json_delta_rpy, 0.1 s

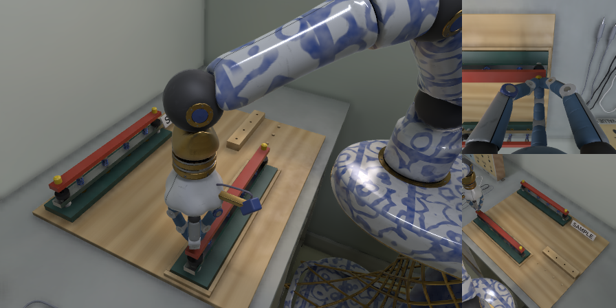R 398 443 120, 0 0 -100, 50 86 0, 0, tips 0 -6 147, 7 4 147, -6 4 147. Base. Camera 217 748 564, 31 -73 -61, -90 -43 6

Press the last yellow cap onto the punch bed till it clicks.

{"arm": {"position": {"x": -0.1, "y": 0.0, "z": -2.0}}}
